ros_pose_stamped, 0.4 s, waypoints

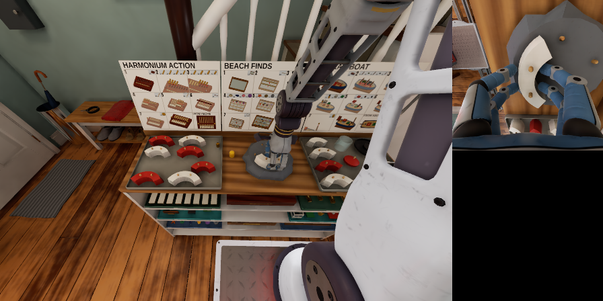R 660 13 63, -6 1 -100, 100 -4 -6, 35, tips 19 -24 146, 18 27 146, -18 26 146, -18 -24 146. Base. Camera 292 191 552, 66 1 -76, 2 -100 0
pose: {position: {x: 0.6603, y: 0.0131, z: 0.0630}, orientation: {x: -0.720, y: -0.694, z: 0.019, w: 0.024}}
gripper: {position: 0.0352}
thumb: {thumb_x: 0.0187, thumb_y: -0.0244, thumb_z: 0.1458}
index: {index_x: 0.0184, index_y: 0.0268, index_z: 0.1462}
middle: {middle_x: -0.0184, middle_y: 0.0264, middle_z: 0.1461}
ring: {ring_x: -0.0184, ring_y: -0.0238, ring_z: 0.1456}
base: {forward: 0.0000, left: 0.0000, turn_left: 0.000}

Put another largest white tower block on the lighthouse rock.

pose: {position: {x: 0.6590, y: 0.0187, z: 0.0943}, orientation: {x: -0.720, y: -0.694, z: 0.019, w: 0.024}}
gripper: {position: 0.0379}
thumb: {thumb_x: 0.0187, thumb_y: -0.0274, thumb_z: 0.1467}
index: {index_x: 0.0184, index_y: 0.0278, index_z: 0.1463}
middle: {middle_x: -0.0184, middle_y: 0.0273, middle_z: 0.1462}
ring: {ring_x: -0.0184, ring_y: -0.0274, ring_z: 0.1466}
base: {forward: 0.0000, left: -0.0001, turn_left: 0.000}
